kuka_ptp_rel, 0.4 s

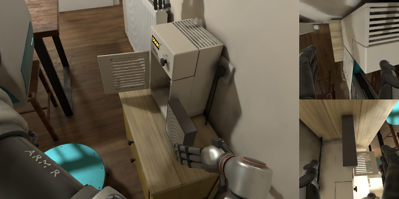R joints 79 56 -124 79 -18 46 -26, 557 -270 197, 1 75 -66, -100 2 0, 126, tips 0 -75 145, 23 74 147, 0 74 147, -23 74 147. L joints 79 45 -62 71 -90 99 -72, 634 291 430, 2 -27 -96, -13 -96 26, 126, tips 0 76 145, 23 -74 147, 0 -74 147, -23 -74 147. Torso joints 580. Base. Camera 290 -555 782, 22 67 -71, 95 -31 0

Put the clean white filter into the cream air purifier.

R: PTP_REL {A1 -1.01, A2 -0.89, A3 0.31, A4 -0.11, A5 0.27, A6 -1.03, A7 -0.20}
R: SET_thumb({thumb_x 0.0, thumb_y 2.9, thumb_z -0.1})
R: SET_index({index_x 0.0, index_y -2.9, index_z 0.0})
R: SET_middle({middle_x 0.0, middle_y -2.9, middle_z -0.1})
R: SET_ring({ring_x 0.0, ring_y -2.9, ring_z -0.1})
L: PTP_REL {A1 0.01, A2 -0.10, A3 -0.03, A4 -0.21, A5 -0.03, A6 0.01, A7 -0.10}
